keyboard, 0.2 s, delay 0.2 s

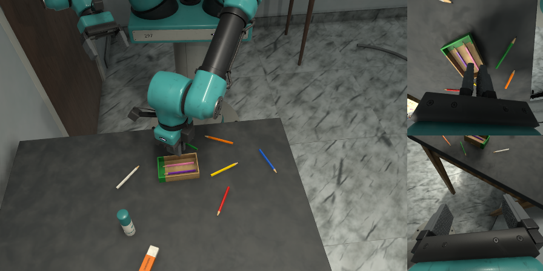R -280 614 796, 44 59 -68, -72 -22 -66, 94. L -74 689 498, -1 100 -3, 46 3 89, 9. Camera 1564, 0 79 61, 100 1 0

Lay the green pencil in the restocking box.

L> a2 w2 e1
